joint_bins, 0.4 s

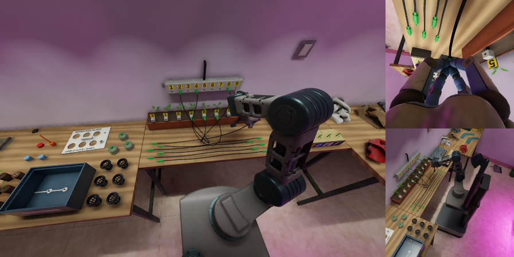R joints 71 -87 14 117 48 34 8, 491 -274 164, 21 -58 -78, 86 -27 44, 0, tips 0 -12 159, 14 0 160, 0 7 158, -8 0 158. Torso joints 538. Base. Head -8 50. Camera 16 152 726, 64 -9 -77, -14 -99 0

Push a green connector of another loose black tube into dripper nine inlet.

139 113 89 146 108 120 83 0 128 126 130 129 128 132 128 130 132 127 128 132 128 128 128 128 128 128
